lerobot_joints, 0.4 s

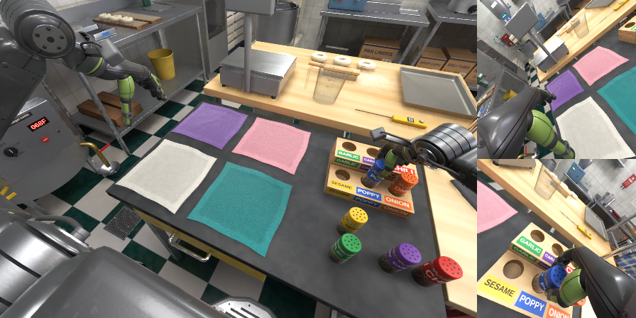R joints 76 39 -79 88 -130 68 -126, 610 -187 950, 0 0 -100, 100 -1 0, 37, tips 16 20 124, 24 72 125, 6 71 125, -10 43 56, -22 42 51. L joints -1 80 35 121 81 -91 25, 380 416 1128, 0 0 -100, -100 0 0, 96, tips 15 12 123, 21 -106 124, 4 -106 125, -13 -107 122, -28 -104 102. Torso joints 444. Base. Head 25 48. Camera 94 35 1411, 60 28 -74, 42 -91 0
{"right_j1.pos": 75.8, "right_j2.pos": 39.1, "right_j3.pos": -79.0, "right_j4.pos": 87.9, "right_j5.pos": -130.2, "right_j6.pos": 67.6, "right_j7.pos": -126.1, "right_grip.pos": 38, "right_thumb_x.pos": 15.8, "right_thumb_y.pos": 19.5, "right_thumb_z.pos": 124.5, "right_index_x.pos": 24.1, "right_index_y.pos": 71.6, "right_index_z.pos": 125.4, "right_middle_x.pos": 6.4, "right_middle_y.pos": 71.2, "right_middle_z.pos": 125.3, "right_ring_x.pos": -10.2, "right_ring_y.pos": 42.7, "right_ring_z.pos": 55.7, "right_little_x.pos": -21.9, "right_little_y.pos": 42.1, "right_little_z.pos": 50.5, "left_j1.pos": -1.3, "left_j2.pos": 79.8, "left_j3.pos": 35.2, "left_j4.pos": 120.7, "left_j5.pos": 81.3, "left_j6.pos": -91.0, "left_j7.pos": 24.6, "left_grip.pos": 100, "left_thumb_x.pos": 15.0, "left_thumb_y.pos": 12.0, "left_thumb_z.pos": 123.1, "left_index_x.pos": 21.1, "left_index_y.pos": -105.6, "left_index_z.pos": 124.2, "left_middle_x.pos": 4.0, "left_middle_y.pos": -106.2, "left_middle_z.pos": 125.3, "left_ring_x.pos": -12.6, "left_ring_y.pos": -106.9, "left_ring_z.pos": 121.5, "left_little_x.pos": -28.2, "left_little_y.pos": -104.4, "left_little_z.pos": 102.2, "t1.pos": 444.2, "forward.pos": 0.0, "left.pos": 0.0, "turn_left.pos": 0.0, "pan.pos": 25.0, "tilt.pos": 48.0}

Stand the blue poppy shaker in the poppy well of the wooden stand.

{"right_j1.pos": 74.7, "right_j2.pos": 39.0, "right_j3.pos": -79.5, "right_j4.pos": 87.4, "right_j5.pos": -131.1, "right_j6.pos": 66.5, "right_j7.pos": -125.7, "right_grip.pos": 23, "right_thumb_x.pos": 17.2, "right_thumb_y.pos": 37.5, "right_thumb_z.pos": 120.5, "right_index_x.pos": 22.9, "right_index_y.pos": 62.7, "right_index_z.pos": 123.5, "right_middle_x.pos": 6.2, "right_middle_y.pos": 63.4, "right_middle_z.pos": 123.0, "right_ring_x.pos": -10.3, "right_ring_y.pos": 42.9, "right_ring_z.pos": 55.5, "right_little_x.pos": -21.5, "right_little_y.pos": 42.1, "right_little_z.pos": 50.5, "left_j1.pos": -1.3, "left_j2.pos": 79.8, "left_j3.pos": 35.2, "left_j4.pos": 120.8, "left_j5.pos": 81.3, "left_j6.pos": -91.0, "left_j7.pos": 24.6, "left_grip.pos": 100, "left_thumb_x.pos": 15.0, "left_thumb_y.pos": 11.9, "left_thumb_z.pos": 123.1, "left_index_x.pos": 21.1, "left_index_y.pos": -105.6, "left_index_z.pos": 124.2, "left_middle_x.pos": 4.0, "left_middle_y.pos": -106.2, "left_middle_z.pos": 125.3, "left_ring_x.pos": -12.6, "left_ring_y.pos": -106.9, "left_ring_z.pos": 121.5, "left_little_x.pos": -28.2, "left_little_y.pos": -104.4, "left_little_z.pos": 102.2, "t1.pos": 444.2, "forward.pos": 0.0, "left.pos": 0.0, "turn_left.pos": 0.0, "pan.pos": 25.0, "tilt.pos": 48.0}
